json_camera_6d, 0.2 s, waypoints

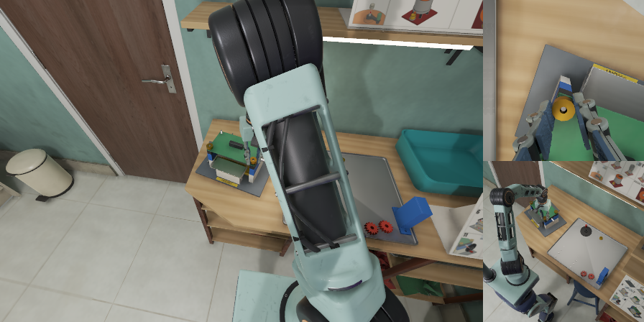R 44 -10 761, 0 64 77, -98 15 -13, 27. Base. Camera 737, 0 -64 -77
{"arm": {"position": [0.044, -0.010, 0.761], "rotation": [0.200, 0.754, -0.625, -0.980, 0.152, -0.131], "gripper": 0.027}, "base": [0.000, 0.000, 0.000]}

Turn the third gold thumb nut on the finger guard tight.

{"arm": {"position": [0.044, -0.009, 0.762], "rotation": [0.251, 0.745, -0.618, -0.968, 0.191, -0.163], "gripper": 0.042}, "base": [0.000, 0.000, 0.000]}
